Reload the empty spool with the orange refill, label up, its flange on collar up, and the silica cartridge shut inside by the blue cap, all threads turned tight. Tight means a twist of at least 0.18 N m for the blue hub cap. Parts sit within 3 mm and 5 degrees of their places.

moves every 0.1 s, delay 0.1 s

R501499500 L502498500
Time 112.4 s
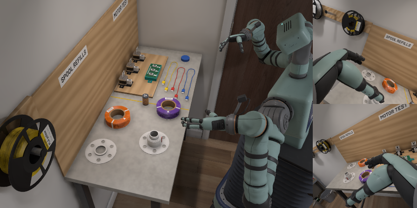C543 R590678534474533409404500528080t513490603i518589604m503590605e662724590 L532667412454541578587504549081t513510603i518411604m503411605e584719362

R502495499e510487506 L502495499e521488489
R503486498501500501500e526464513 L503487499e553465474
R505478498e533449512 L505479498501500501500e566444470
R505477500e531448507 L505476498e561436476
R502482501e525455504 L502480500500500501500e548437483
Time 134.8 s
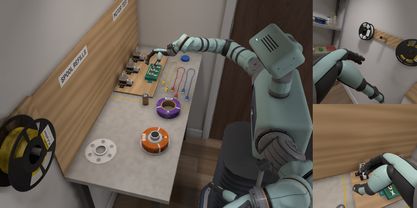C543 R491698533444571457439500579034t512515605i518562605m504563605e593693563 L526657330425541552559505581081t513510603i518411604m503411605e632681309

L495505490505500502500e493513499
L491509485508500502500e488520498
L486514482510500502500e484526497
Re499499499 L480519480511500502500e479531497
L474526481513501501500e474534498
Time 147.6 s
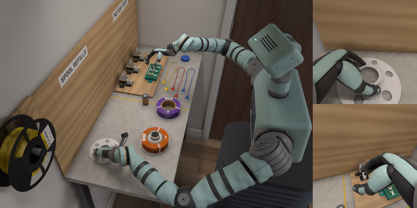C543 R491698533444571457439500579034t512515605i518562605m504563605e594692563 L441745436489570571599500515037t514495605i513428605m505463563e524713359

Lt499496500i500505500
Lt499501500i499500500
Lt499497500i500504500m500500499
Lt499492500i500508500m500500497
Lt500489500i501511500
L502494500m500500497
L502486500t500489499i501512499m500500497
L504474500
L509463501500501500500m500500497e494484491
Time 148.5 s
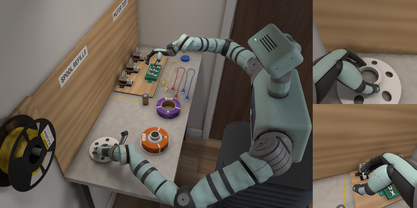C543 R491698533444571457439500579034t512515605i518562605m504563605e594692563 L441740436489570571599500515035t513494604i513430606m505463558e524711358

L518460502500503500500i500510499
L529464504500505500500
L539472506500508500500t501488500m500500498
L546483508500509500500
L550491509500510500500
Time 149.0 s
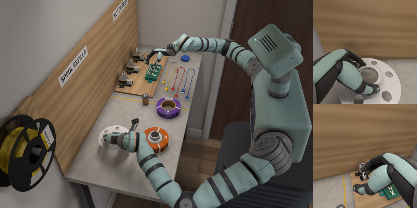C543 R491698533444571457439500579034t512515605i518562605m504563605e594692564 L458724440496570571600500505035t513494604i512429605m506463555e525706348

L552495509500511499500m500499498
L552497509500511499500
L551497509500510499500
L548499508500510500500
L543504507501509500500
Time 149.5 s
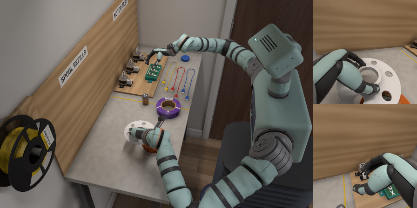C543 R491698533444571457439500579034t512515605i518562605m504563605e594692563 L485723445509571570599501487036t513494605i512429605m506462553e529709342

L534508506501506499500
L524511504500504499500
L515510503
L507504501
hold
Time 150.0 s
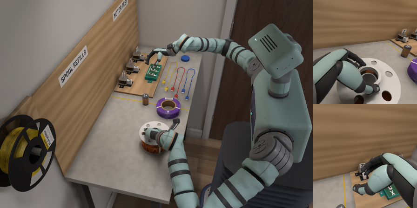C543 R491698533444571457439500579034t512515605i518562605m504563605e594692563 L497728447514570570598500481036t513494605i512429605m506462553e533713341

hold
L501498501496500501500
L501498502492500502500
L502498503490500502500
L502499503490500502500e488488510
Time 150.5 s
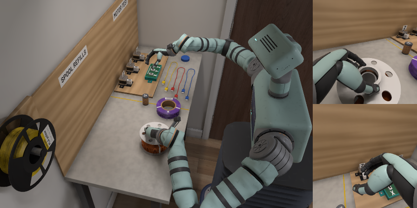C543 R491698533444571457439500579034t512515605i518562605m504563605e594692563 L497728448512577563598500481036t513494605i512429605m506462553e529711344

L501501501
L501502498498500501500
L501502496501500500500
L500502496504500499500
L500502497506500499500
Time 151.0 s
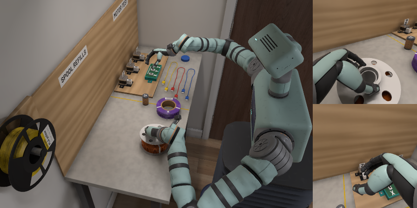C543 R491698533444571457439500579034t512515605i518562605m504563605e594692563 L497730447512579561598500481036t513494605i512429605m506462553e529710344

L500502498507500499500
L501503498508500498500
L501503498508500498500
hold
L501499499
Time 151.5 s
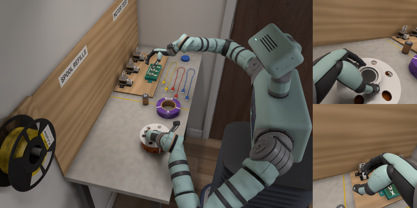C543 R491698533444571457439500579034t512515605i518562605m504563605e594692563 L497731447514570570598500480036t513494605i512429605m506462553e533714341

hold
hold
L501501499
L501503499
L501504499
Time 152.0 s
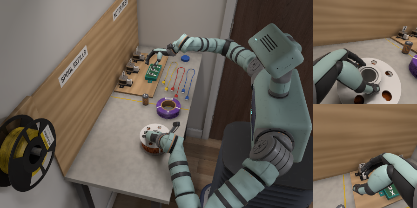C543 R491698533444571457439500579034t512515605i518562605m504563605e594692563 L497732447514570570598500480036t513494605i512429605m506462553e534715341

L501504499
L501502499
hold
hold
Lt500492500i501509500
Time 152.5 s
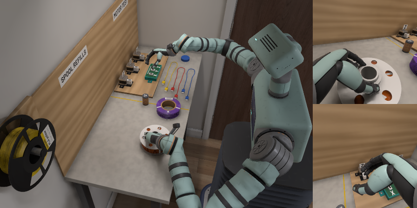C543 R491698533444571457439500579034t512515605i518562605m504563605e594692563 L497734447514570570598500480035t513494605i512429605m506462553e534716341

Lt500497500i500503500
Lt500501500i500499500
L501498500t500501500i500499500
Lt500502500i500498500
L501498499t500502500i500498500
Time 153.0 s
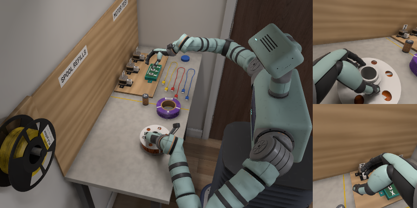C543 R491698533444571457439500579034t512515605i518562605m504563605e594692563 L497734447514570570598500480038t513495605i512427605m506462553e534716341

Lt500506500i500494500m500500501
Lt500505500i500494500m500501505
Lm500502506
Lm500501506
Lm500500505
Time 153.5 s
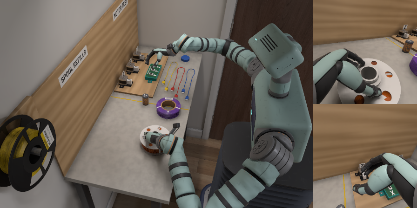C543 R491698533444571457439500579034t512515605i518562605m504563605e594692563 L497734447514570570598500480046t513501605i512421605m506464559e534716341

L501497500
L501495499
L501489498m500500501
L500482498
L498473502
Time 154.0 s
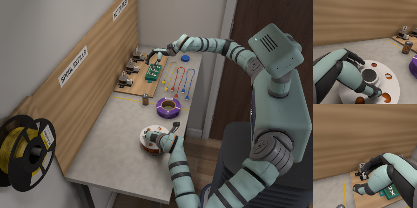C543 R491698533444571457439500579034t512515605i518562605m504563605e594692563 L497730446514571570598500481047t513501605i512421605m506464562e533713340

L496469510501499500500
L493475527501498500500
L492483541501498500500
L491488547501498500500
L491491549501497500500
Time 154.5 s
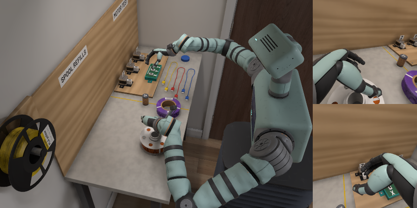C543 R491698533444571457439500579034t512515605i518562605m504563605e594692563 L492718462512569571599500483047t513501605i512421605m506464562e523710357

L491495549
L492498548501497501500e492497550
L491501548501497501500
L491504548501497500500
L492505546501497500500
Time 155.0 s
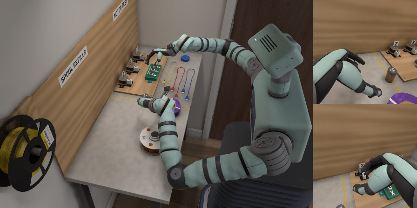C543 R491698533444571457439500579034t512515605i518562605m504563605e594692563 L486719490509569572599499488047t513501605i512421605m506464562e520709384

L492505541
L494504531501498501500
L497503520
L499502509
L500500502
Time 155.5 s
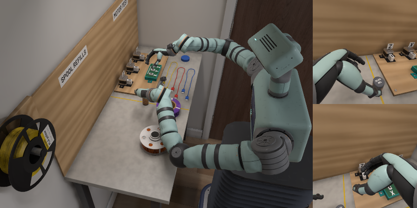C543 R491698533444571457439500579034t512515605i518562605m504563605e594692563 L483721505507568573600500490047t513501605i512421605m506464562e522707400

hold
hold
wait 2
L502503503
L502508508
L503513513500499500500
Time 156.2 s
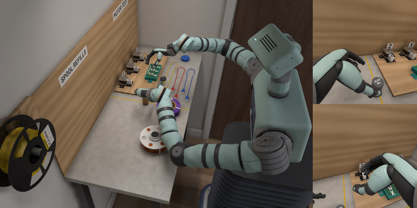C543 R491698533444571457439500579034t512515605i518562605m504563605e594692563 L483723507507568573600500491047t513501605i512421605m506464562e523707402

L503516515e507499517
L503517512
L502515507
L501512502
L502508500
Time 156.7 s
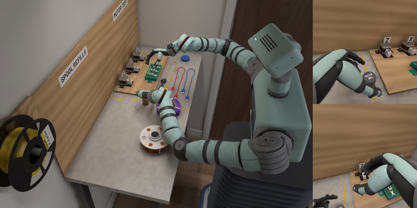C543 R491698533444571457439500579034t512515605i518562605m504563605e594692563 L484732513506568573600500491047t513501605i512421605m506464562e526708408

hold
hold
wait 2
L500498498
hold
hold
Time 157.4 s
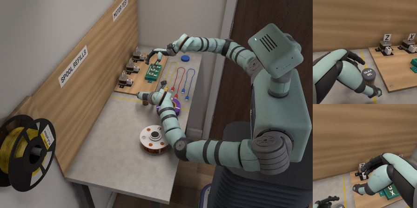C543 R491698533444571457439500579034t512515605i518562605m504563605e594692563 L484734513506568573600500491047t513501605i512421605m506464562e527709408

hold
Lt499496500i500505500
hold
Lt500496500i501505500
Lt500496500i500505500
Lt500496500i500505500
Li500505500
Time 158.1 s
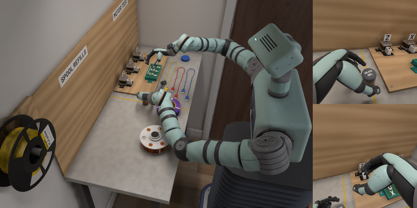C543 R491698533444571457439500579034t512515605i518562605m504563605e594692563 L484734513506568573600500491037t513496605i513428605m506464562e527709408

Lt500497500i500505500
Lt500497500i500505500
Lt500497500i500505500
Lt500496500i500505500
Lt500496500i500505500
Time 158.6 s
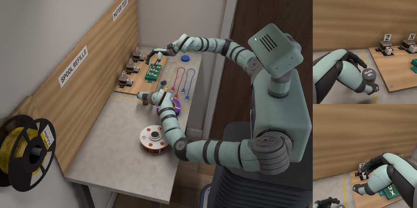C543 R491698533444571457439500579034t512515605i518562605m504563605e594692563 L484734513506568573600500491029t512491605i513435605m506464562e527709408

Lt500496500i500505500
Lt500496500i500505500
Lt500496500i500505500
Lt500495500i500505500
Lt500495500i500505500
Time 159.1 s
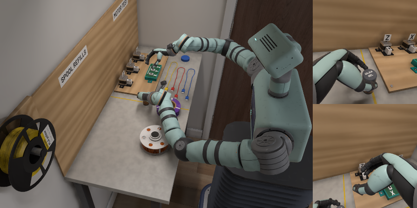C543 R491698533444571457439500579034t512515605i518562605m504563605e594692563 L484734513506568573600500491020t513486605i513442605m506464562e527709408

Lt500499500i500501500
Lt501496499i501505499
Lt501492498i501509497m500500498
Lt501488498i502511497m500500497
L501494498
L501486497i501510497m500500497
L502476494m500500497
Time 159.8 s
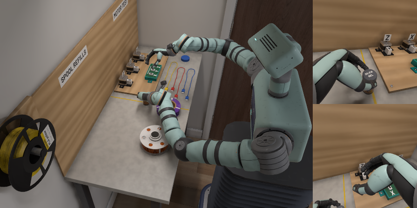C543 R491698533444571457439500579034t512515605i518562605m504563605e594692563 L484732513506568573600500491018t513484604i514444605m506464559e526708407

L502466490
L503462482e488489485
L505464473500501500500t501488498m500500497e487491476
L506472464500502500500e488498468
L507481457e491504461
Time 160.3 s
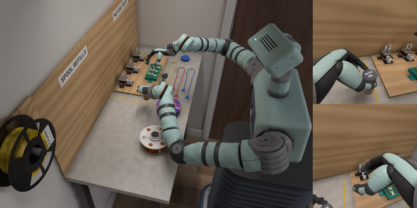C543 R491698533444571457439500579034t512515605i518562605m504563605e594692563 L486715504507568573600500491018t513484604i512444605m506463555e520705396

L508490452500502499500e494507456
L508494450m500499499e497507453
L508496449500502500500e500506452
L508497449500503500500e503504451
L508497449e506501450
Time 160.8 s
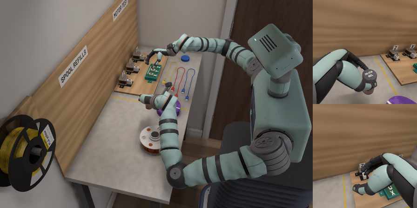C543 R491698533444571457439500579034t512515605i518562605m504563605e594692564 L489711478509568573599500488018t513484604i512444605m506463553e519708371

L509498449500502499500
L508498450500503499500
L507499451
L507502455500502500500
L507506461
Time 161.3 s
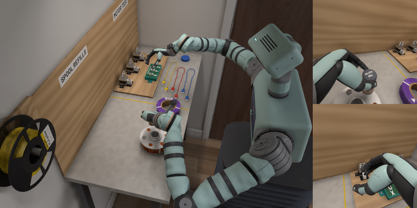C543 R491698533444571457439500579034t512515605i518562605m504563605e594692563 L493711451511568573599500484018t513484604i512444605m506462553e527707344

L505509469
L504510478499501499500
L503507487
hold
L501500499
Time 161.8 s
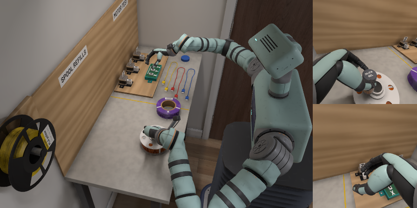C543 R491698533444571457439500579034t512515605i518562605m504563605e594692563 L495715439513568572598499483018t513484604i512444605m506462553e533707334

hold
hold
Lt500489498m500500499
hold
L501499500
hold
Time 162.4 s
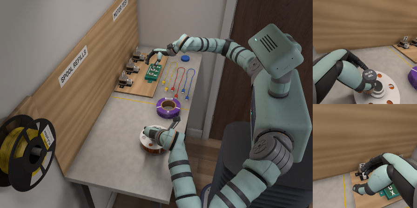C543 R491698533444571457439500579034t512515605i518562605m504563605e594692563 L495716439513568572598499483018t512484604i512444605m506462553e533707334

hold
hold
L501498506496500501500
L502499512491500502500
L502499516489500502500
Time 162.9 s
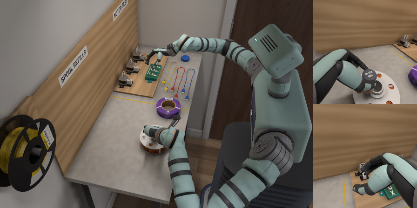C543 R491698533444571457439500579034t512515605i518562605m504563605e594692563 L496716441512573567598500483018t512484604i512444605m506462553e530706338

L502499517488500502500
L502499517488500502500
L502499515490500502500
L502501509494500501500
L502503504
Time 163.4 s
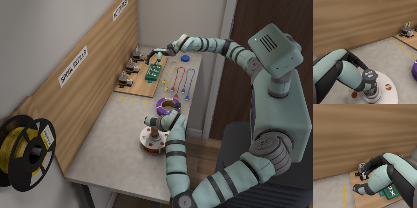C543 R491698533444571457439500579034t512515605i518562605m504563605e594692563 L496717449510585552599499483018t512484604i512444605m506462552e522701350

L502502503
L502500503502500500500
L501501500504500499500
L500502496506500499500
L500502494507500499500
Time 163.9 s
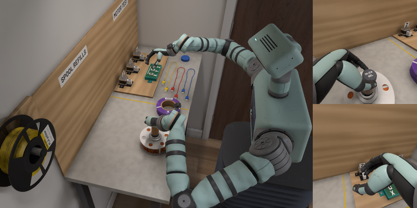C543 R491698533444571457439500579034t512515605i518562605m504563605e594692563 L496719450511582557598499483018t512484604i512444605m506462553e523704350

L500502494508500499500
L500502494508500499500
L500502494508500498500
L500502494508500498500
L500502494508500499500
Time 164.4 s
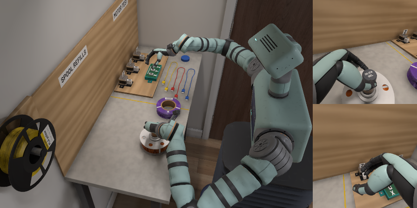C543 R491698533444571457439500579034t512515605i518562605m504563605e594692563 L496721448513572568598498483018t512484604i512444605m506462553e529710343

L501500496
hold
hold
hold
L501506499
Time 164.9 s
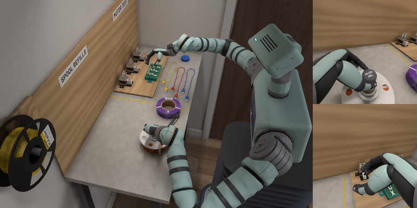C543 R491698533444571457439500579034t512515605i518562605m504563605e594692563 L496721447513569571598499482018t512484604i512444605m506462553e530711342

L501512499
L501515499
L501514499
L501512499
L501508500
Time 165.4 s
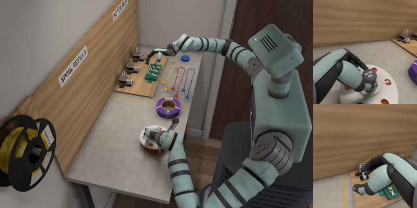C543 R491698533444571457439500579034t512515605i518562605m504563605e594692563 L496729447513569571598499482018t512484604i512444605m506462553e534716342

L501504499
L501500499
hold
hold
R507499508501500498500t500498500i500503500m500503500 Lt500491499i501508499
R513500518503501496500t500492500i500509500m500508500 L501497499t500497500i500503500
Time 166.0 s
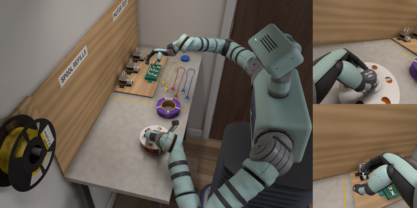C543 R491698534445571457439501579034t512515605i518562605m504563605e595692564 L496730447513569571598499482018t512484604i512444605m506462553e534716342

R520501529505501494500t500487500i500514500m500513500 L501495500t500501500i500499500
R526502538507502492500t500483500i500516500m500516500 L501493499t500502500
R529502543507502491500 L501485496t500502500i500498500
R530503544507502490500 L499478491501499500500t500502500i500498500
R530504544507502489500 L496477478500495500500t500505500i500493500m500500502
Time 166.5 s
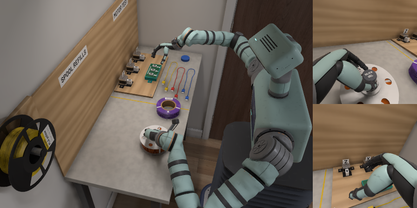C543 R503700553454582466441500581069t512498605i518580605m504580605e610680568 L496726446513569571598499483022t512486605i512442605m506462552e533713340

R529504544507502489500i500501500 L493481465500491500500t500504500i500492500m500501505
R529506544508502490500 L490488457500487500500t501502500m500500506
R530509543508502490500 L489494453500485500500t501500500i500496500m500500505
R530511543507503490500e514488498 L489496452500485500500t501499500m500500505
R529513543507503490500e510491498 L489496452499485500500
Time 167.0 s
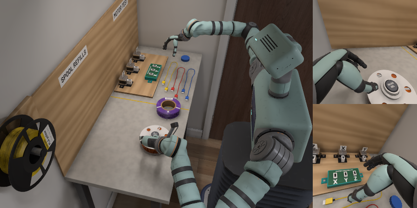C543 R519705578470593479444500583072t512497605i518582605m504581605e622669567 L490719425498569572600499504029t512490605i512434605m506463559e541705325

R528515543507502490500e508492498 L488496452499485501500
R528517542507502490500e505497499 L488496452499485501500m499500501
R529518541506502490500 L488497452499484500500
R529518541506502490500 L488497452500484500500m500500501
R527518540506502490500 L488496452500484500500
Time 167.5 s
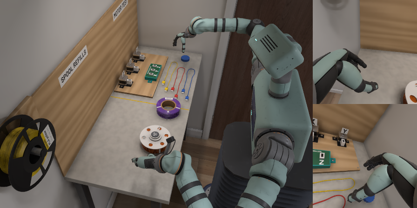C543 R535715602487599491447501585072t512497605i518582605m504581605e625667567 L483717399478570568595499532028t513489605i512433605m505463562e554696312

R525517537506502491500 L488496452499484500500e518480486
R520513528505502493500 L488497453499485500500e517480488
R514509519504501495500 L489497455499485500500e515485491
R507504509 L492497464499488500500e511491494
R503500502501501499500 L494498475500492501500e507493496
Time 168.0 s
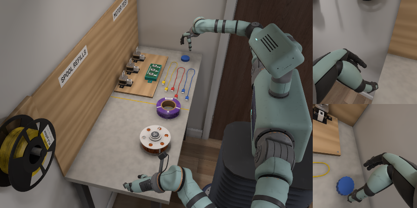C543 R545723619500600499449501586072t512497605i518582605m504581605e625672567 L476715375460570559583500556028t513489605i512433605m506463562e563687306

L497499486500495501500e503497498
hold
hold
hold
hold
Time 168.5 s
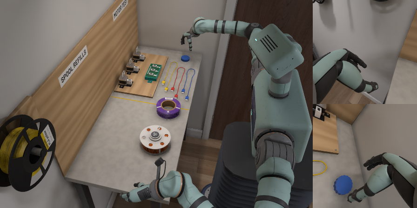C543 R546723619500600500450500587072t512497605i518582605m504581605e625672567 L475716370456570556579500561028t513489605i512433605m506463562e564686305

Lt500502500i501496500m500500503
Lt500509501i502489501m499499517
Lt500516500i504482500m498481535
Lt500519499i505483499m498454539
Lt500514498i504489498m499454526
Lm500464509
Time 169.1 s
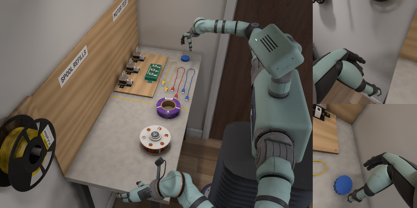C543 R546723619500600500450500587072t512497605i518582605m504581605e625672567 L475716370456570556579500561067t513505604i517414605m503437603e564686305

Lm500482500
hold
R501500499
R501508499
R500518499
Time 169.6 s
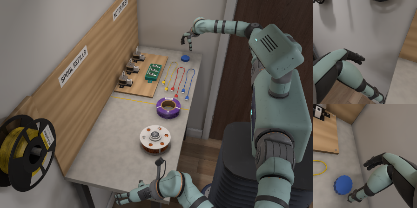C543 R546724619500600500450500587072t512497605i518582605m504581605e625673568 L475716370456570556579500561081t513511603i518411604m503411605e564686305

R500527500
R500532500
R500530499
R501525499
R501518499
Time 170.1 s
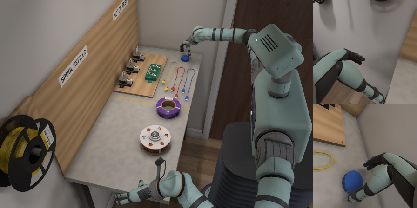C543 R545740619501600500450501587072t512497605i518582605m504581605e623684568 L475716370456570556579500561081t513511603i518411604m503411605e564686305

R501512499
R501505499
R501500499
hold
hold
Rt500504500i500495500m500495500
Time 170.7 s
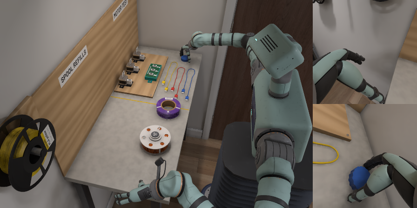C543 R545745619500600500450500587072t512497605i518582605m504581605e623686568 L475716370456570556579500561081t513511603i518411604m503410605e564686305

hold
Rm500495500
Rt500503500i500495500m500495500
Rt500503500i500495500m500495500
Rt500503500i500495500m500495500
Rt500503500i500495500m500495500
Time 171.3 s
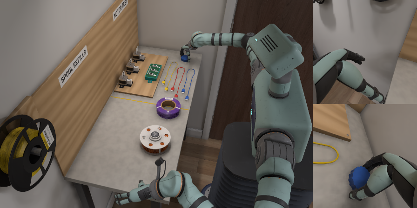C543 R545745619500600500450500587057t512503605i518573605m504573605e623686568 L475716370456570556579500561081t513511603i518411604m503410605e564686305

R501498499500499500500t500503500i500495500m500495500
Rt500503500i500495500m500495500
Rt500499500i500495500m500495500
Rt500503500i500498500m500499500
Rt501511500i500495500m500498500
